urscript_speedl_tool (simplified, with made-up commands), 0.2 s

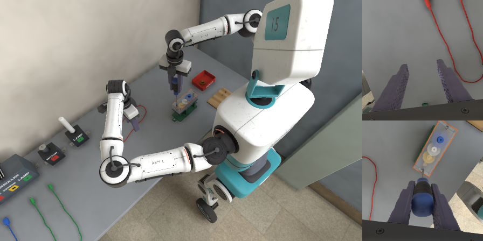R -37 749 645, -2 100 -4, 92 0 -40, 29. L -241 822 490, 0 100 1, -67 0 74, 54. Base. Camera 1006, -1 85 53, 100 2 0

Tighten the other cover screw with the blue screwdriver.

right: speedl(in_tool([-0.002, -0.001, -0.035, -0.03, 0.09, -0.46]), a=5)
right: rq_move(255)
left: speedl(in_tool([0.000, 0.000, 0.000, 0.00, 0.00, 0.00]), a=5)
left: rq_move(148)
set_base([0.000, 0.000, 0.00])
